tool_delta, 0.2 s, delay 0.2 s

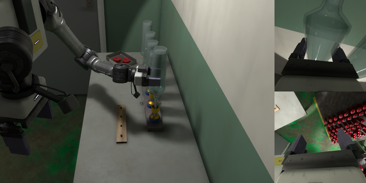R -209 375 382, 0 100 0, -15 0 -99, 94. L 105 626 980, 99 1 -11, 11 0 99, 73. Base. Camera 915, 1 59 81, 100 -2 0

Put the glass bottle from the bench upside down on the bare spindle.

R500500500 L534500502500499500490 B500500500
